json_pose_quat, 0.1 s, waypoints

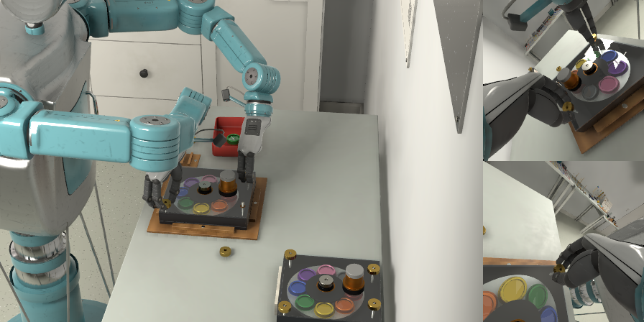R 350 -74 62, 0 0 -100, -62 -78 1, 16, tips 15 30 124, 23 61 125, 6 62 125. L 521 52 62, 0 0 -100, 4 100 0, 17, tips 16 -31 124, 24 -63 125, 6 -63 124. Base. Camera 690 -1465 1150, -10 82 -57, 99 12 -1
{"right": {"position": [0.350, -0.074, 0.062], "rotation": [0.002, 0.945, -0.328, -0.001], "gripper": 0.016, "thumb": [0.015, 0.030, 0.124], "index": [0.023, 0.061, 0.125], "middle": [0.006, 0.062, 0.125]}, "left": {"position": [0.521, 0.052, 0.062], "rotation": [0.001, 0.020, 1.000, 0.002], "gripper": 0.017, "thumb": [0.016, -0.031, 0.124], "index": [0.024, -0.063, 0.125], "middle": [0.006, -0.063, 0.124]}, "base": [0.000, 0.000, 0.000]}

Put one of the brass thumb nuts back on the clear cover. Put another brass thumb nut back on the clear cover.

{"right": {"position": [0.350, -0.075, 0.063], "rotation": [0.001, 0.926, -0.378, 0.001], "gripper": 0.002, "thumb": [0.015, 0.038, 0.122], "index": [0.023, 0.059, 0.124], "middle": [0.006, 0.056, 0.123]}, "left": {"rotation": [0.001, -0.033, 0.999, 0.003], "gripper": 0.018, "thumb": [0.016, -0.030, 0.124]}}
